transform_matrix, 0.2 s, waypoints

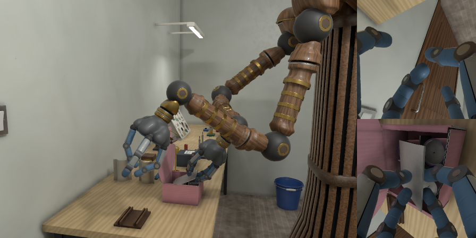R 510 216 110, 62 -8 -78, -55 66 -50, 28, tips 0 -24 179, 26 0 179, 1 24 179, -24 -1 179. L 662 559 238, 51 28 -82, -81 -17 -56, 0, tips 0 33 179, 65 0 179, 0 13 156, -85 0 179. Base. Camera 321 1361 514, 22 -97 -14, -97 -22 0
right matrix: -0.559 -0.553 0.618 0.510 -0.744 0.664 -0.078 0.216 -0.367 -0.504 -0.782 0.110; gripper: 0.028; thumb: 0.000 -0.024 0.179; index: 0.026 0.000 0.179; middle: 0.001 0.024 0.179; ring: -0.024 -0.001 0.179
left matrix: 0.297 -0.810 0.505 0.662 -0.945 -0.174 0.276 0.559 -0.136 -0.560 -0.818 0.238; gripper: 0.000; thumb: 0.000 0.033 0.179; index: 0.065 0.000 0.179; middle: 0.000 0.013 0.156; ring: -0.085 0.000 0.179
base: 0.000 0.000 0.000

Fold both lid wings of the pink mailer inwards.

right matrix: -0.559 -0.553 0.618 0.501 -0.743 0.664 -0.078 0.216 -0.367 -0.503 -0.782 0.119; index: 0.024 0.000 0.179; middle: 0.001 0.024 0.178
left matrix: 0.296 -0.811 0.505 0.662 -0.945 -0.173 0.277 0.559 -0.137 -0.559 -0.818 0.238; gripper: 0.001; middle: 0.000 0.013 0.157; ring: -0.084 0.000 0.179
